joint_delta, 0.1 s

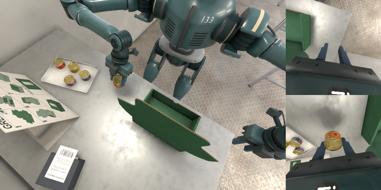R joints 86 52 -84 130 -105 92 -97, 392 -180 126, 25 -3 -97, 10 99 -1, 51. L joints 96 72 -85 105 94 -100 29, 423 374 181, 1 0 -100, 8 100 0, 34. Torso joints 345. Base. Camera 646 51 670, -41 -15 -90, -47 88 6

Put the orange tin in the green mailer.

R503393502464503518548491 L500500500500500500500500
